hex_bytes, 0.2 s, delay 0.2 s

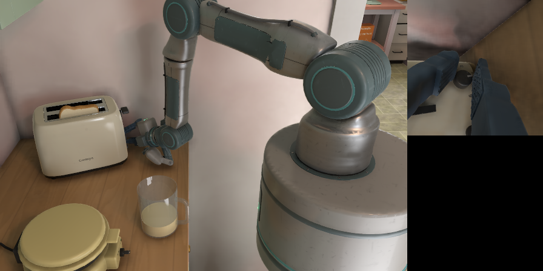R -257 712 1121, -71 42 56, 30 91 -29, 22. Camera 740, 0 53 85, 100 0 0

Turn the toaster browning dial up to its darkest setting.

7FA8077F86D27C689CD19
